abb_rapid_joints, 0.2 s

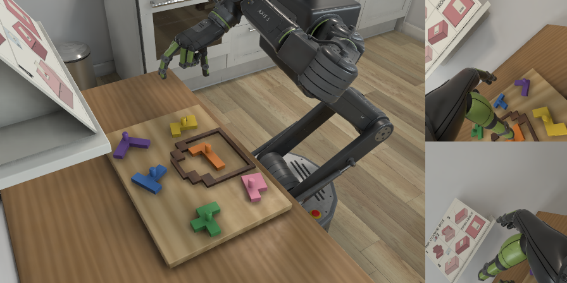R joints 129 25 -95 126 -148 80 14, 461 47 410, 60 80 6, 80 -59 -4, 96, tips 15 -12 123, 21 106 124, 4 106 125, -13 107 122, -28 104 102. L joints 113 49 -83 126 65 -97 78, 460 185 226, 23 10 -97, -96 -12 -24, 96, tips 15 12 123, 24 -105 124, 6 -106 125, -10 -40 66, -22 -39 60. Torso joints 285. Camera 679 983 719, -26 -71 -66, -94 34 1
T_ROB_R: MoveAbsJ [128.7,25.4,-95.0,125.6,-147.7,79.6,14.0], vmax, fine, tool0;
T_ROB_R: g_MoveTo 96.0;
T_ROB_R: Set_thumb [14.9,-12.0,123.1];
T_ROB_R: Set_index [21.1,105.6,124.2];
T_ROB_R: Set_middle [3.9,106.3,125.3];
T_ROB_R: Set_ring [-12.6,106.7,121.6];
T_ROB_R: Set_little [-28.2,104.3,102.2];
T_ROB_L: MoveAbsJ [112.7,49.3,-83.1,126.1,64.6,-97.2,78.0], vmax, fine, tool0;
T_ROB_L: g_MoveTo 96.0;
T_ROB_L: Set_thumb [15.0,12.3,123.0];
T_ROB_L: Set_index [23.7,-105.4,124.3];
T_ROB_L: Set_middle [5.9,-106.1,125.3];
T_ROB_L: Set_ring [-10.1,-39.7,66.3];
T_ROB_L: Set_little [-21.5,-38.9,59.6];
Set_torso [285.3];

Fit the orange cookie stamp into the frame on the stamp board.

T_ROB_L: MoveAbsJ [119.7,48.8,-92.2,125.1,68.0,-97.6,74.6], vmax, fine, tool0;
T_ROB_L: Set_thumb [15.0,11.9,123.1];
T_ROB_L: Set_middle [5.5,-106.2,125.3];
T_ROB_L: Set_ring [-10.2,-39.8,66.2];
T_ROB_L: Set_little [-21.1,-39.1,59.3];
